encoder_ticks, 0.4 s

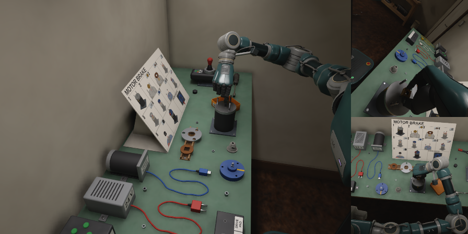R joints 55 73 -39 104 118 -91 -59, 429 -276 150, -1 0 -100, 0 100 0, 7, tips 16 30 124, 16 60 125, 6 45 63, -10 43 56, -22 42 50. Torso joints 615. Base. Camera 387 578 682, 23 -77 -59, -96 -26 -4
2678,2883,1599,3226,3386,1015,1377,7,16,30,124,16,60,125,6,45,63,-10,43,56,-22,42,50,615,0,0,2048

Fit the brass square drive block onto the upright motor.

2666,2887,1597,3228,3384,1025,1368,0,17,42,121,18,49,122,6,45,62,-10,43,55,-22,41,51,615,0,0,2048
